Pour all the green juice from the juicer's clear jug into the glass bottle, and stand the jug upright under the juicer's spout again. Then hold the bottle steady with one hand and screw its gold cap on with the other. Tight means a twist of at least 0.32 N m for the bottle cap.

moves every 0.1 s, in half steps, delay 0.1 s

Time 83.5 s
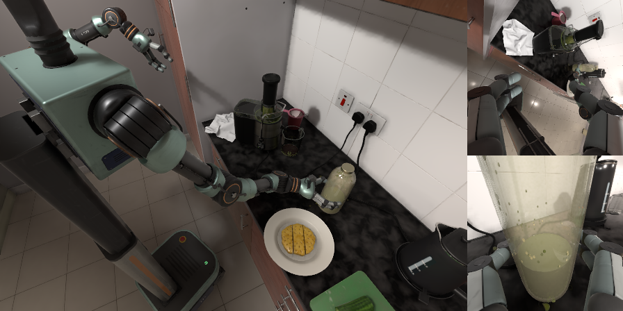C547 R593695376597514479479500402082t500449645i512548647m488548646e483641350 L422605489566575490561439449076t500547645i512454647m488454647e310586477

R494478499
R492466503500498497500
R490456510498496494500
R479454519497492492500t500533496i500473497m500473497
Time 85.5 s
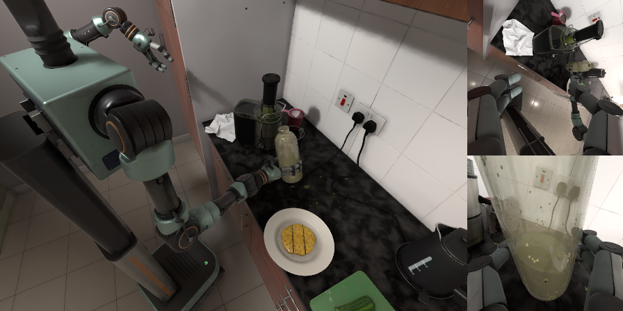C547 R549680411577512563562467429082t500449645i512547647m488547647e452648319 L422605489566574490562438451076t500547645i512454647m488454647e309585477

R456490525485466504500 L496498495445438508500
R464490518490472503500 L496498495443436509500
R474492513492480503500 L496498498457452506500
R479492512494482502500 L496498498464458506500
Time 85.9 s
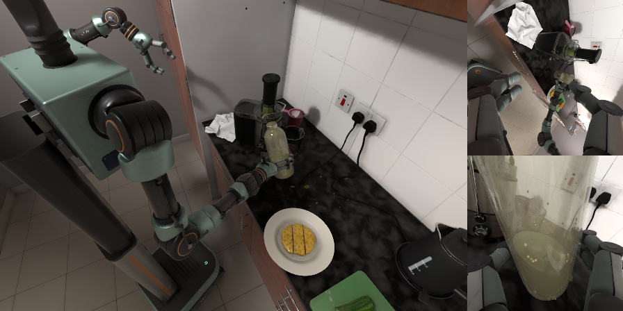C547 R542680416564519575575463445082t500449645i512547647m488547647e453647315 L422605489566574490575434499076t500547645i512454647m488454647e309585477

R479494512493484501500 L495498497467460506500
R471494515491478502500 L496498495455448507500
R464494518488470504500 L496498495438432508500
R458492521485466504500 L495498497429420510500
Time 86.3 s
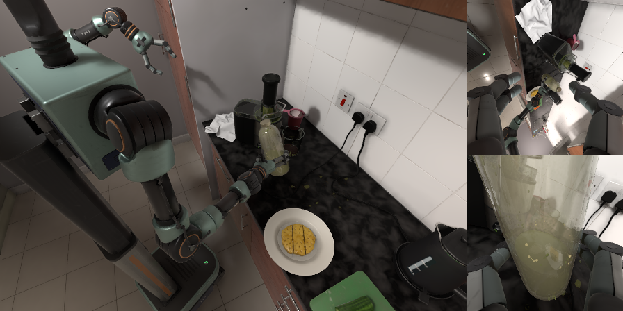C547 R536680419551525582583462460082t500449645i512547647m488547647e455647313 L422605489566574490570444545076t500547645i512454647m488454647e310586477

R457490523484466505500 L495498497427416511500
R456492525484466505500 L495498497425414511500
R457492523484466505500 L495498497425416511500
R459494522484466505500 L495498497425418511500
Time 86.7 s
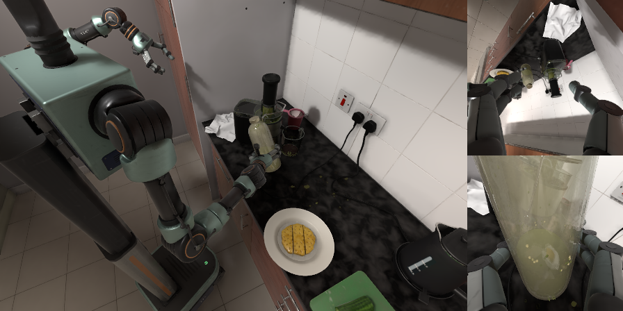C547 R526680426526538589592462490082t500448645i512547647m488547647e460646314 L422605489566574490520495598076t500547645i512454647m488454647e309584477

R457492523484464505500 L498498497425416511500
R457492523484464505500 L498500497426416512500
R457494523482466506500 L496498495425416511500
R459492525482468506500 L495498497426416510500
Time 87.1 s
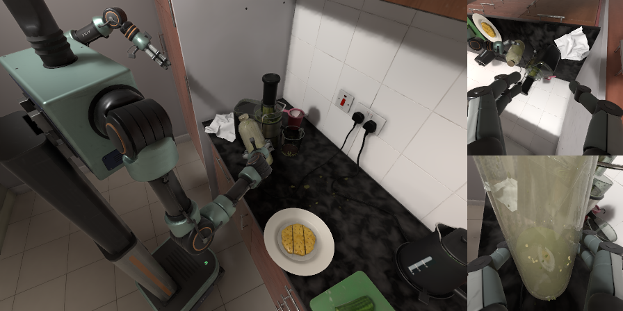C547 R518680431504548587593465515082t500448645i512547647m488547647e463647318 L422605489566575490467541585076t500547645i512454647m488454647e310587477

R459494522484466505500 L495498497427418511500
R456494522484466505500 L500508490441436508500
R457494523481466505500 L512524483462464504500
R459494525481466505500 L521542476474482503500
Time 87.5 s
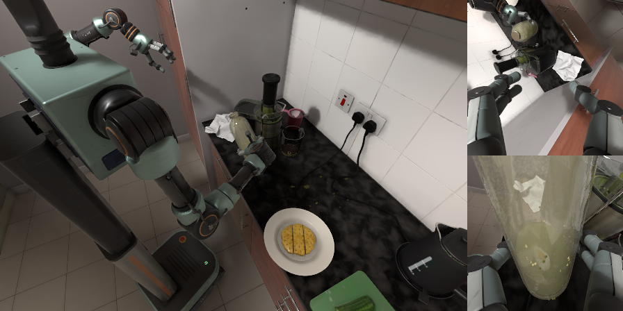C547 R508680436481559579587473541082t500448645i512547647m488547647e466648328 L423607489566574489432566532076t500548645i512454647m488454647e310588477

R460496524481466505500 L530550474474486503500
R459498522480466503500 L535556470471486502500
R459496522480468503500 L538558465470486503500
R457496523480468503500 L543564461469486506500
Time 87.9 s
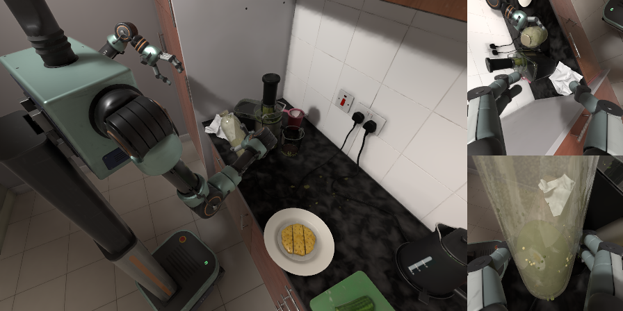C547 R499681442461568562574483565082t500448645i512547647m488547647e468648344 L430618483567572481428569511076t500548645i512454647m488454647e324614474

R459498522480468503500 L546564459471486508500
R459500522478468502500 L551566458470484511500
R460500521478470502500 L555566460473486514500
R464498518481474502500 L554560462478486514500
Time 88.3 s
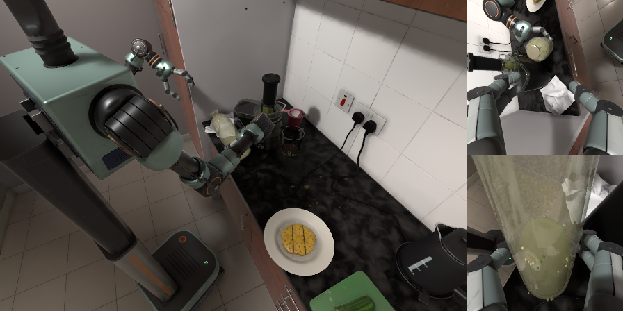C547 R490682447448575540557496582082t500449645i512547647m488547647e468644361 L440633475564571472424564487076t500548645i512454647m488454647e346637459

R470498513484478500500 L548550465483488514500
R476498509489482499500 L541538468487490513500
R481496508492488499500 L535530473490494513500
R487496503494492499500 L520516484495496509500
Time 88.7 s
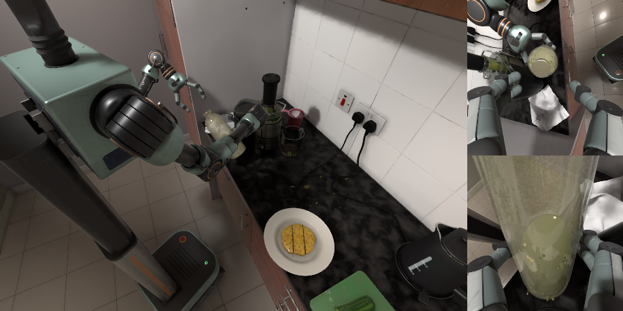C547 R484684450442578523544506590082t500449645i512547647m488547647e468639373 L451643469559574468420553474076t500548645i512454647m488454647e368646443

R491494502496494498500 L507506492
hold
hold
hold
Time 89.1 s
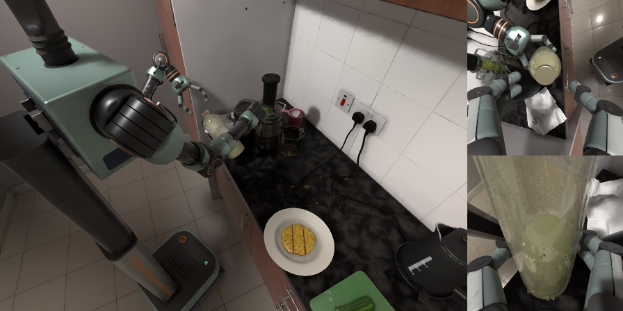C547 R483684451442579519541508591082t500449645i512547647m488547647e467638376 L453645467557575467418550472076t500548645i512454647m488454647e374646438

hold
hold
hold
hold
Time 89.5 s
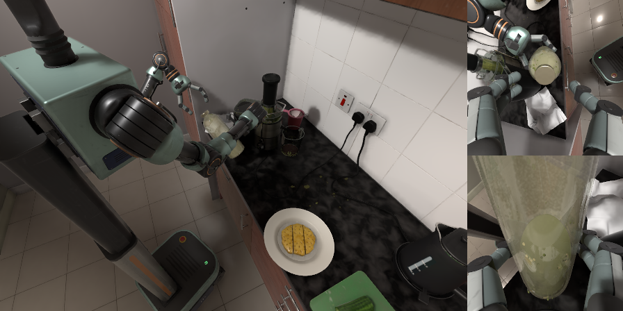C547 R483684451442579519541508591082t500449645i512547647m488547647e467638376 L453645467557575467418550472076t500548645i512454647m488454647e374646438

R498490497 L499496496
hold
hold
hold
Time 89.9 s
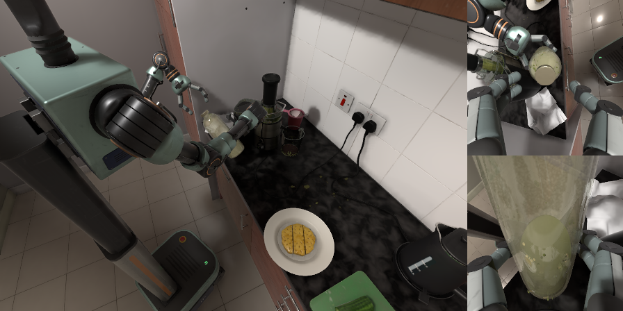C547 R483684451442579520541508591082t500449645i512547647m488547647e467638376 L453645467557575467418550472076t500548645i512454647m488454647e374646438

hold
hold
hold
hold
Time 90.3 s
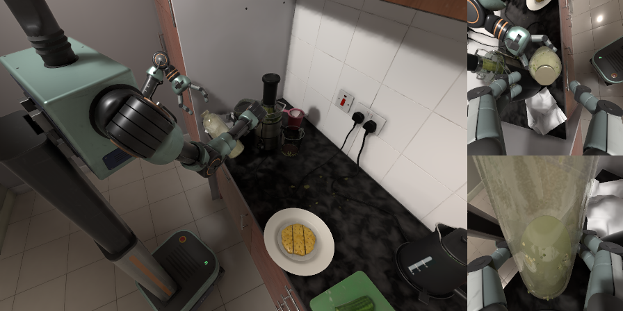C547 R483684451442579520541508591082t500449645i512547647m488547647e467638376 L453645467557575467418550472076t500548645i512454647m488454647e374646438

hold
hold
hold
hold
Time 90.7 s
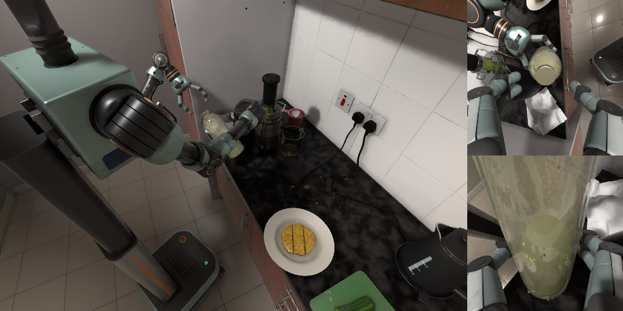C547 R483684451442579520541508591082t500449645i512547647m488547647e467638376 L453645467557575467418550472076t500548645i512454647m488454647e374646438

hold
hold
hold
hold
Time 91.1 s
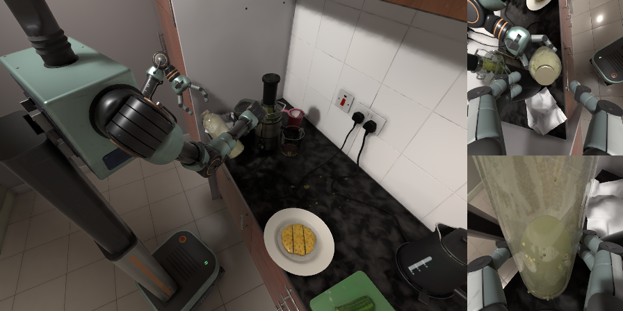C547 R483684451442579520541508591082t500449645i512547647m488547647e467638376 L453645467557575467418550472076t500548645i512454647m488454647e374646438

hold
L504508492t500495500i500505500m500505500
L511518489500498500500
L516524485498496501500t500495500i500505500m500505500
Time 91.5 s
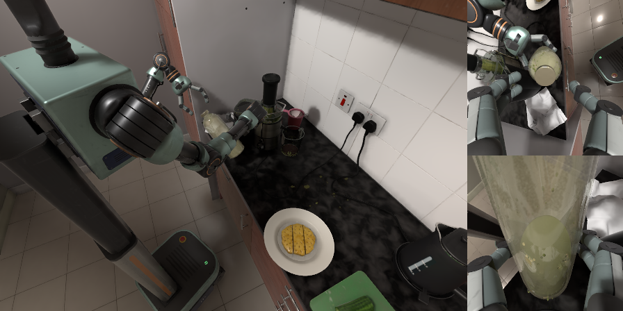C547 R483684451442579519541508591082t500449645i512547647m488547647e467638376 L454647467557575467418550472073t500546645i512456646m488456646e374646438

L519524485t500495500i500505500m500505500
L517520486497498500500t500495500i500505500m500505500
L511516489t500495500i500505500m500505500
L507512492t500495500i500505500m500505500
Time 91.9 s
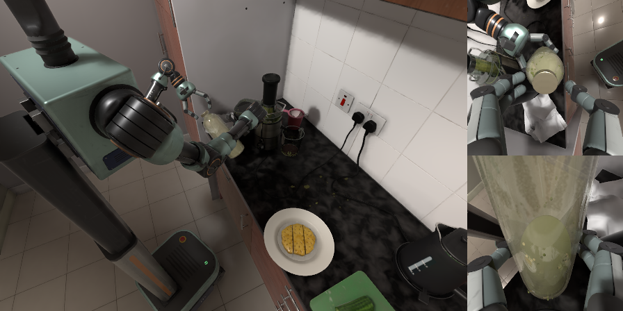C547 R483684451442579520541508591082t500449645i512547647m488547647e467638376 L458652464558575467419549469061t500540645i512462647m488462647e378647431

L502506496500498500500t500495500i500505500m500505500
L499500496t500495500i500505500m500505500
Lt500496500i500505500m500505500
Lt500495500i500505500m500505500
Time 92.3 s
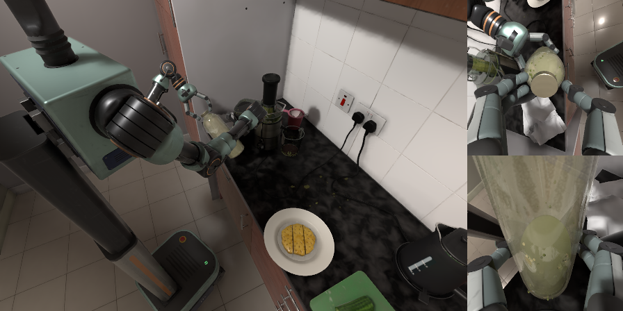C547 R483684451442579520541508591082t500449645i512547647m488547647e467638376 L459653464558575467419549468049t500534645i512468647m488468647e379647429

Lt500496500i500505500m500505500
Lt500496500i500505500m500505500
Lt500496500i500505500m500505500
Lt500496500i500505500m500505500
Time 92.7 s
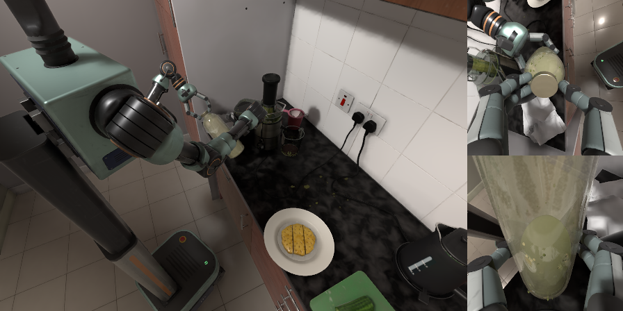C547 R483684451442579520541508591082t500449645i512547647m488547647e467638376 L459653464558575467419549468039t500529645i512473647m488473647e379647429

L498498497503504498500t500496500i500505500m500505500
L499498498514518492500t500499500i500501500m500501500
L499500498529536485500t500489497i500508498m500508498
L499498498544556475500t500479493i500516495m500515495
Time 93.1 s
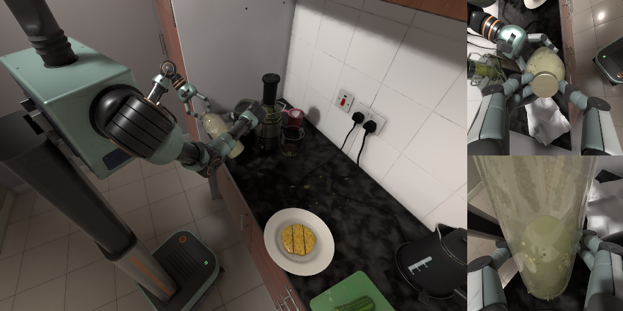C547 R483684451442579520541507591082t500449645i512547647m488547647e467638376 L459653464558575467419554479036t500528646i512474647m488475647e379647429

L499498496557570468500t500472488i500522492m500520492
L498498497562578466500t500474489m500520493
L498498497562580466500t500473489i500523492m500521493
L499498498562580466500
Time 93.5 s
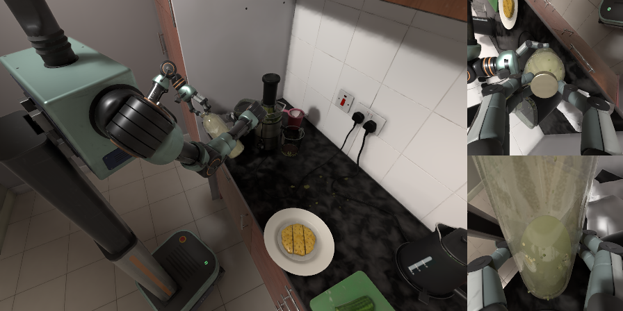C547 R483684451442579520541507591082t500449645i512547647m488547647e467638376 L459653464558575467444566551032t500525645i512475646m488476646e379647429

L499498498562578466500
L499498498564580465500
L499498498562580466500
L499496498564580465500
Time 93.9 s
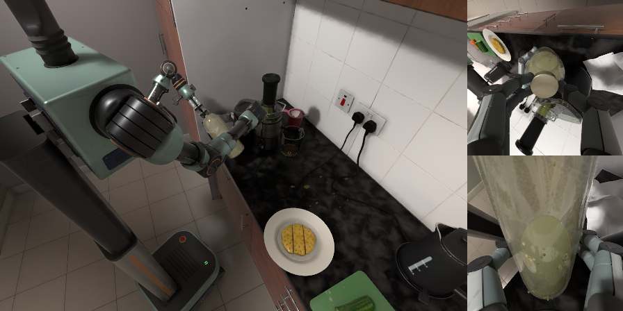C547 R483684451442579520541507591082t500449645i512547647m488547647e467638376 L459654464558575467501540592032t500525645i512475646m488476646e379647429

L500496497564580465500
L499498496564580465500
L498498497562578466500
L498498497562578466500
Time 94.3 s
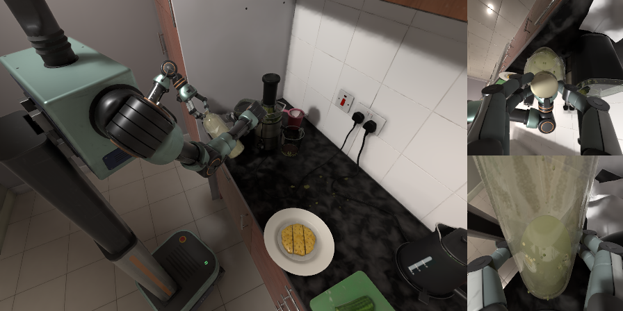C547 R483684451442579520541508591082t500449645i512547647m488547647e467638376 L459653464558575467553496585032t500525645i512475646m488476646e380647429

L498496497564580465500
L499496496561580465500
L499496496561578465500
L498498497562578466500
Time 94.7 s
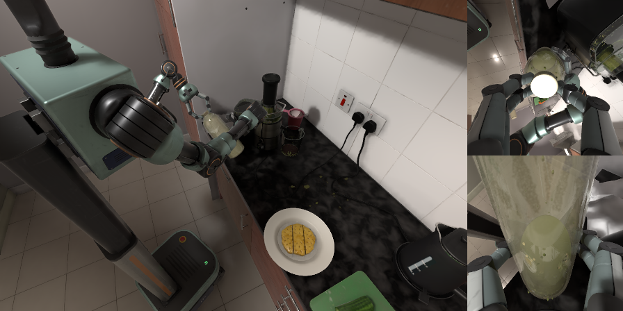C547 R483684451442579520541508591082t500449645i512547647m488547647e467638376 L460653464558574467581451532032t500525645i512475646m488476646e380647429

L498498497562576466500
L498496497549564472500
L498496497537548479500
L498498497521526488500
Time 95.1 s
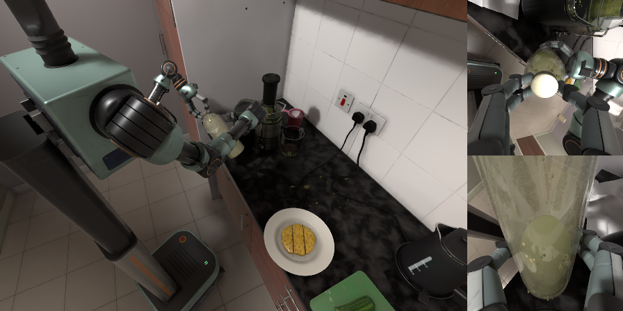C547 R483683451443579520542507591082t500449646i512547647m488548647e467638376 L460653464558575467566434466032t500525645i512475646m488477646e380647429

hold
hold
hold
hold
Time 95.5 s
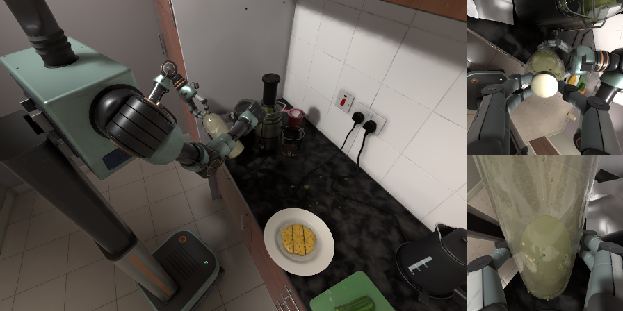C547 R483684451443579521542507590082t500449646i512547647m488548647e467638376 L460653463558575468564434462032t500525645i512475646m488477646e380647429

R499494496498496501500
R498492497
R498492497
hold
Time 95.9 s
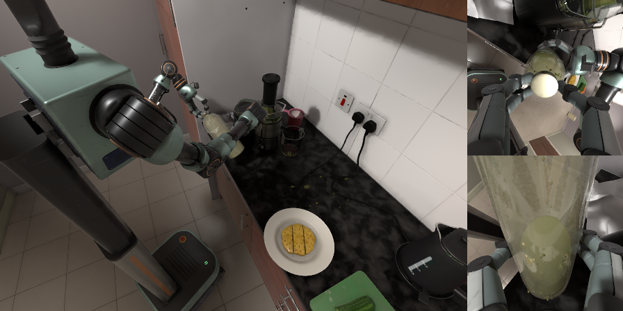C547 R483684451442579520542507590082t500449646i512547647m488548647e467638376 L460653463558575467565434462032t500525645i512475646m488477646e380647428

hold
hold
hold
hold
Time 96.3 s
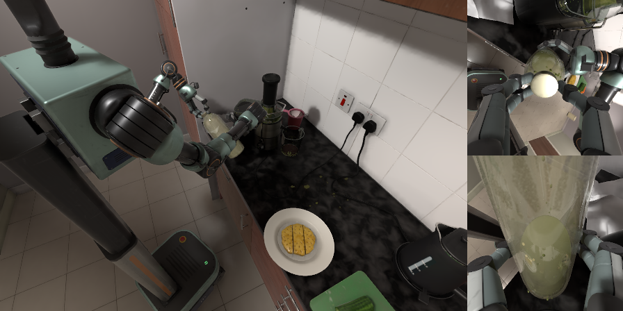C547 R483684451442579520542507590082t500449646i512547647m488548647e467638376 L460653463558575467565434462032t500525645i512475646m488477646e380647429

hold
hold
hold
hold
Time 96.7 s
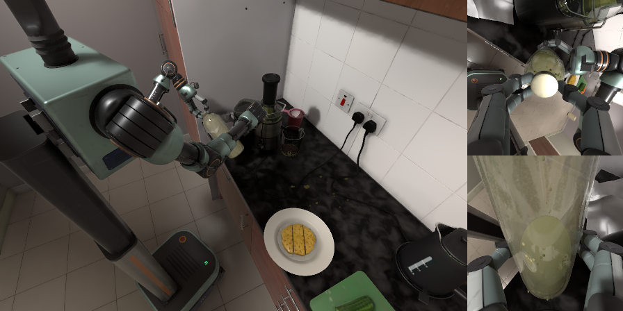C547 R483684451442579520542507590082t500449646i512547647m488548647e467638376 L460653463558575468565434462032t500525645i512475646m488477646e380647429

hold
hold
hold
hold
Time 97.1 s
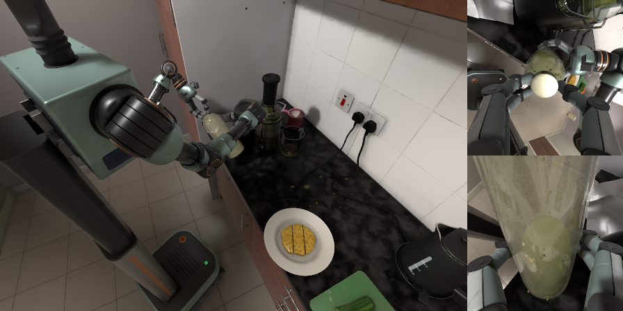C547 R483684451442579520542507590082t500449646i512547647m488548647e467638376 L460653463558575468565434462032t500525645i512475646m488477646e380647429

hold
hold
hold
hold
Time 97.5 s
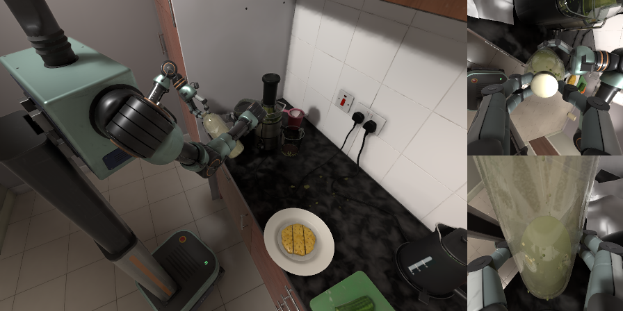C547 R483684451442579520542507590082t500449646i512547647m488548647e467638376 L460653463558575468565434462032t500525645i512475646m488477646e380647429

Lt500481494i500517495m500515496
Lt500494499i500505499m500504499
Lt500501500i500499500m500499500
Lt500502500i500498500m500498500
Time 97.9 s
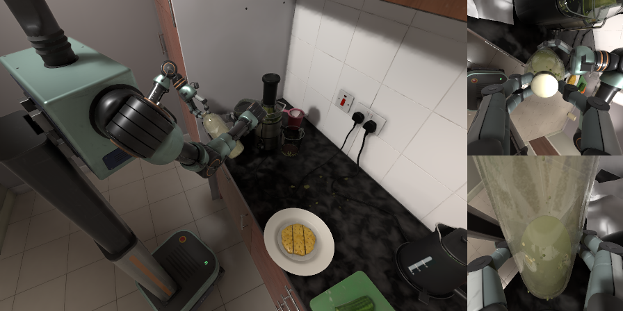C547 R483684451442579520542507590082t500449646i512547647m488548647e467638376 L460653463558575467564434462034t500527645i512474647m488476646e380647429

Lt500503500i500497500m500497500
L498498497502502499500t500503500i500495500m500495500
Lt500514500i500487500m500485500
Lt500515500i500485500m500482500
